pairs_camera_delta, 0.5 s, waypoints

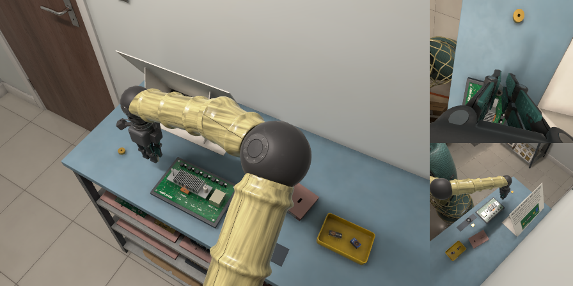R -198 32 1126, 3 60 80, 50 -70 51, 13. Base. Camera 997, -3 -61 -79

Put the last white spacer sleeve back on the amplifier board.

position x=+51 y=+17 z=-41 rotation rx=-0.5 ry=+0.2 rz=-0.1 grip=-3 | base forward=+0 left=+0 turn_left=+0.0
